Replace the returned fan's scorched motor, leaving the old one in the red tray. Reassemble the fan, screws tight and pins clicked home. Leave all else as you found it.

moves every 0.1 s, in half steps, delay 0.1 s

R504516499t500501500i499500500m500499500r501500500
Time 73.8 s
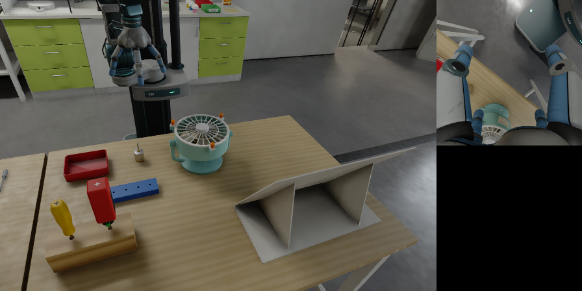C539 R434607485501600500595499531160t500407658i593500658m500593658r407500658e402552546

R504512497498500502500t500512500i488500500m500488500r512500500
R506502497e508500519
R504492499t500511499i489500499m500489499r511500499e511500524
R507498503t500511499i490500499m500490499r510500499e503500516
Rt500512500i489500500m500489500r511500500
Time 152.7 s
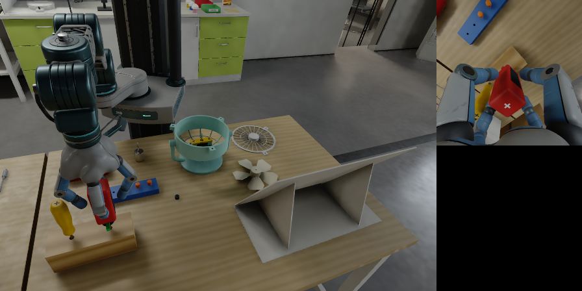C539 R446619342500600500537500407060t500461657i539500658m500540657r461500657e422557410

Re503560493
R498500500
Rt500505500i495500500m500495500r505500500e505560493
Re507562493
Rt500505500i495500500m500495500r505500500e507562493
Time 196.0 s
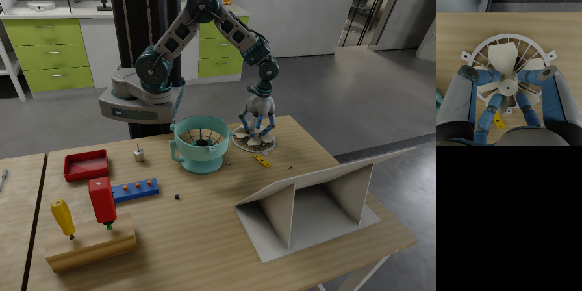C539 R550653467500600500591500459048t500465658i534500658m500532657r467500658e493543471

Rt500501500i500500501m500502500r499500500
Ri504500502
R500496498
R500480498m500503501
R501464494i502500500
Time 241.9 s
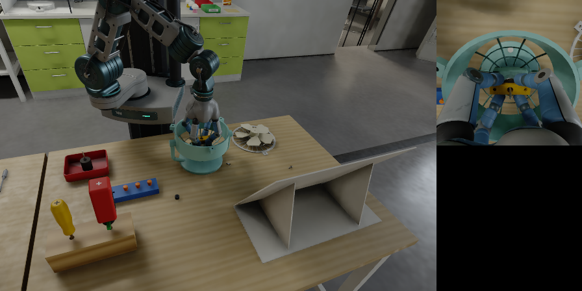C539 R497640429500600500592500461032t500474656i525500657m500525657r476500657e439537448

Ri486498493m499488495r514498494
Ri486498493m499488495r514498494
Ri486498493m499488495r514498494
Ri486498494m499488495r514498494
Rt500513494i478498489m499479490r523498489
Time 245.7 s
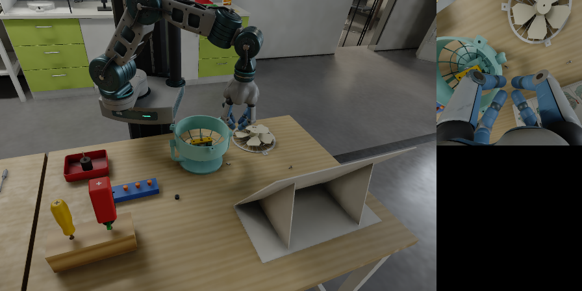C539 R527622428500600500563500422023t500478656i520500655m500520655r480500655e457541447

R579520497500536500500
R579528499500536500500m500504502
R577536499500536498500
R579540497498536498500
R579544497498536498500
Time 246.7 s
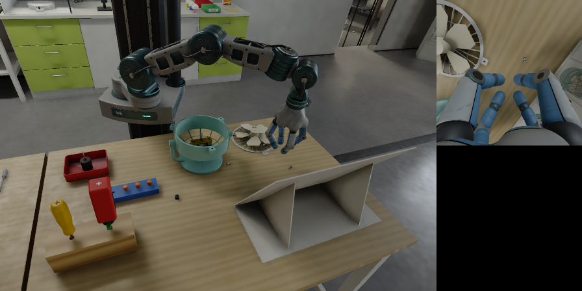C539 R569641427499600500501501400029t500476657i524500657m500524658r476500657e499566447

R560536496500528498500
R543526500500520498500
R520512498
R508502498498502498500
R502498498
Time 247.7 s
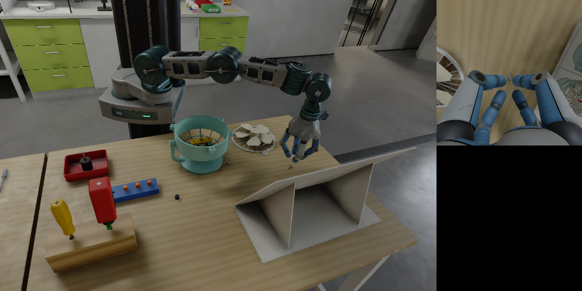C539 R581650427500600500482500402021t500480657i520500657m500520658r479500657e514582451

R500542500t500507497i489500495m500489495r511500495
R500534502t500500501i499500500m500499500r501500500
R500526500i502500502m500502502
R500516498t500497502
R500512498t500499500
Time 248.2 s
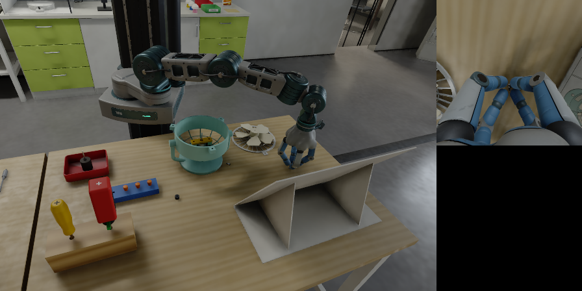C539 R581659426500600500482500402015t500482658i517500657m500517657r483500656e513585451

hold
Rm500501500
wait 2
Rt500505500i496500500m500496500r504500501
R500498500
Rt500501500i499500500m500499500r501500500
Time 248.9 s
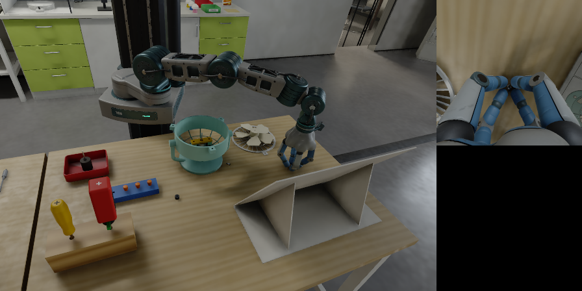C539 R581660426501600500482500402013t500484658i516500658m500516658r484500658e513585450

Rt500508495i486500493m500487493r513500493
Rt500501500i499500500m500499500r501500500
Ri501500501
Rm500502502
hold
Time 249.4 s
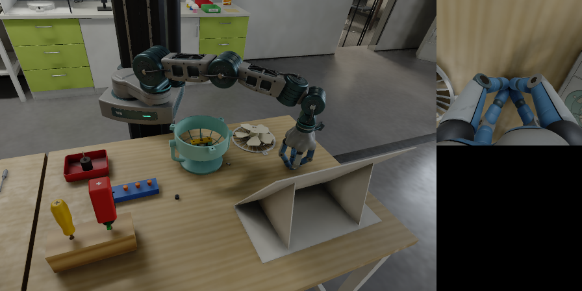C539 R581660426501600500482500402008t500487657i513500657m500513657r487500657e513585450

R500500502
R506500509500492500500
R511500516500482500500
R515500524500476500500
R517500525500474500500
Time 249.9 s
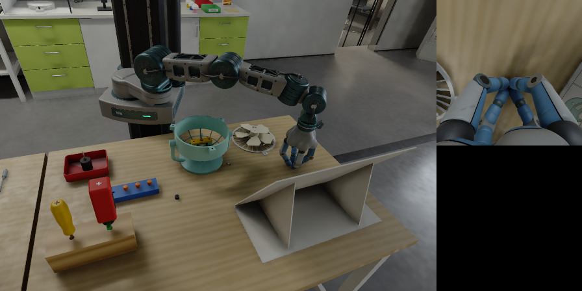C539 R583660429501600500491500400008t500487657i513500657m500514658r486500658e514586452

R517500525500472500500
R518500527500472500500
R514500528500474500500
R512500528500476500500
R512500528500474500500
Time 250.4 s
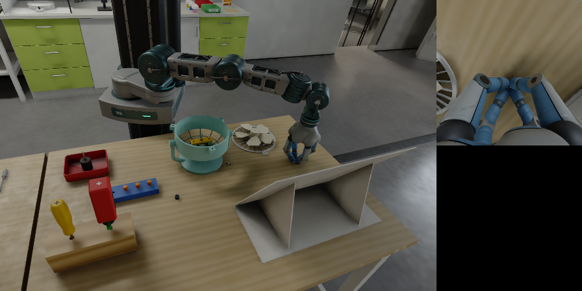C539 R587660436501600500515500401008t500487657i513500657m500514658r486500658e518590457

R510500529500472500500
R506500531500468500500
R505498536500464500500e503502514
R506500540500462500500e503504516
R507500544500462500500e503500516
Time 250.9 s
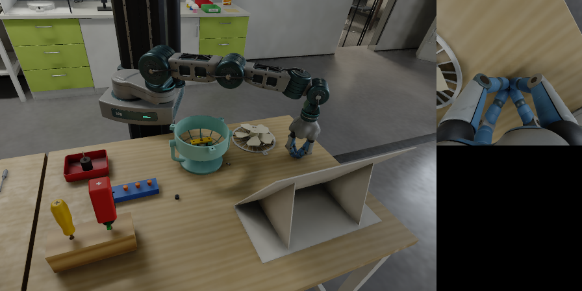C539 R589660444500600500543500410008t500487657i513500657m500514658r486500658e519590461

R507498544500462500500
R504500542500462500500
R504502542500464500500
R502500542500466500500
R500498543500466500500
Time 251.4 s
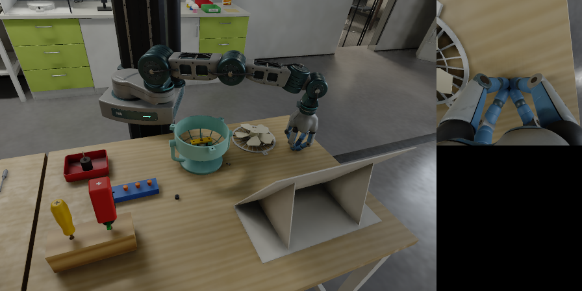C539 R591660456500600500572500430008t500487657i513500657m500514658r486500658e519590466

R496500542500468500500
R493500538500466500500
R493498536500464500500
R489500537500464500500
R487500539500464500500e485498509
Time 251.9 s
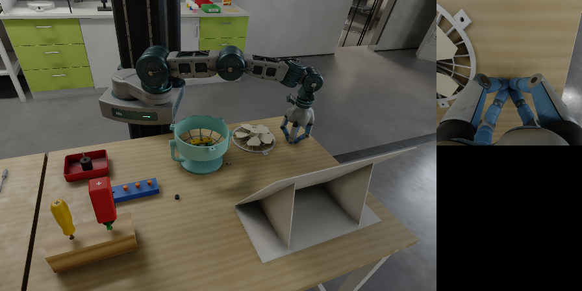C539 R590660466500600500590499456008t500487657i513500657m500514658r486500658e518587470

R485500540500464500500
R486500542500464500500
R484500542500466502500
R483498540500466502500
R485500540500466500500
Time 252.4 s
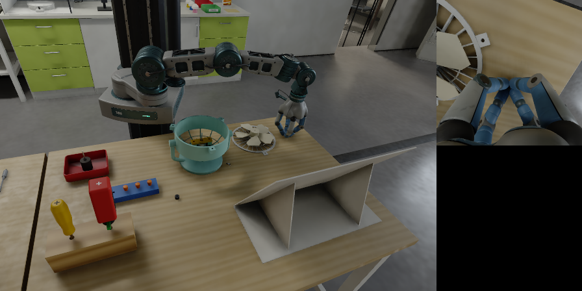C539 R586660477500600499599500488008t500487657i513500657m500514658r486500658e514585473

R485500540502464500500
R483500540500464500500
R485500540500466500500
R486500542500466502500
R485500540500466502500
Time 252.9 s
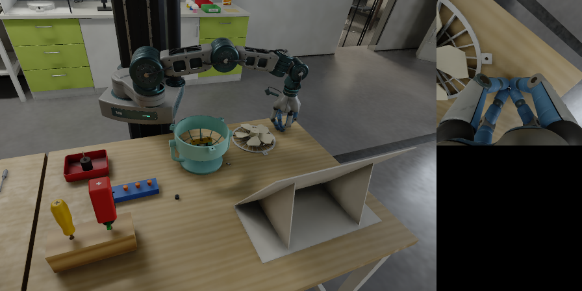C539 R582660488501600500598499520008t500487657i513500657m500514658r486500658e511583477

R484500542500464500500e489504516
R483500540500466500500r501500500e487504515
R487500535500468500500
R488500533500470500500
R491498526500480500500
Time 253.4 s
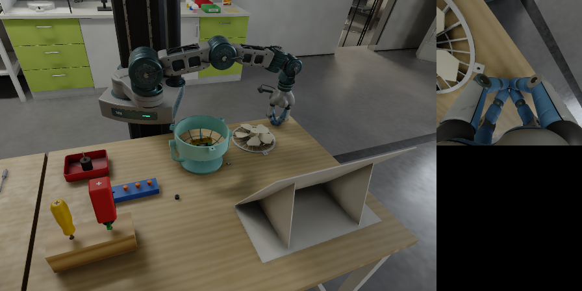C539 R578660498500600499587500550008t500487657i513500657m500513658r487500658e509583481

R493500518500490500500
R493500516
R491500518
R491500518
R495500517
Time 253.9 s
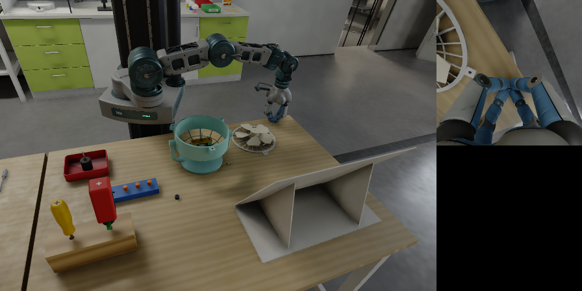C539 R576660503501600499583500556008t500487657i513500657m500513658r487500658e507582484

R496500511
hold
hold
hold
R500500500r499500500
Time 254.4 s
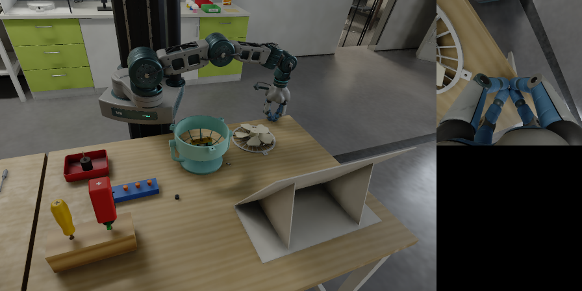C539 R575660505501600499583500556008t500487657i513500657m500513658r487500658e507582485

R499500504
R498500509
R494500513
R494500511
R496500509
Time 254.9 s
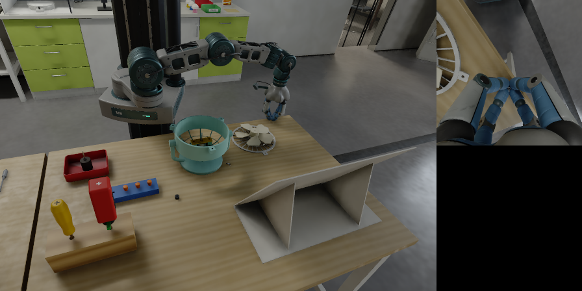C539 R575660507501600499583500556008t500487657i513500657m500513658r486500658e507582486

R498498509r500500499
R498498509
R497500507
hold
Rt500494500i506500500m500506500r494500501
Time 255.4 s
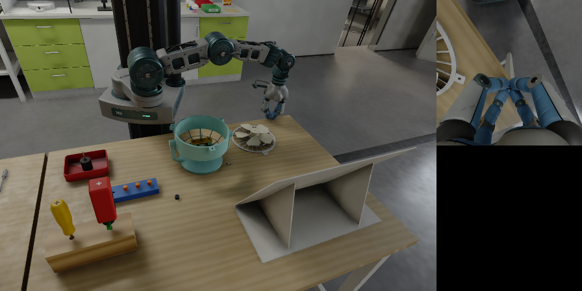C539 R574660509501600499583500556008t500487657i513500657m500513658r486500657e506581487

Rt500492500i508500500m500508500r492500501
hold
hold
Rr499500500
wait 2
Rt500505500i495500500m500495500r506500500
